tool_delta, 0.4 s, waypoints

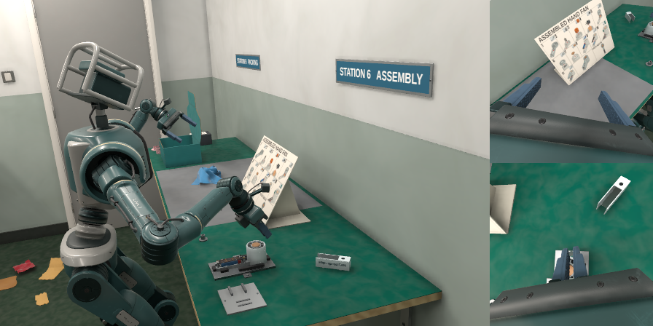R 25 587 1234, 47 84 26, 49 0 -87, 8. L -286 378 1875, 79 57 -20, -49 41 -77, 110. Base. Camera 694, -2 28 96, 100 7 0

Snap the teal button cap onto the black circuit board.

R434473467500499500492 L500500500 B500500500
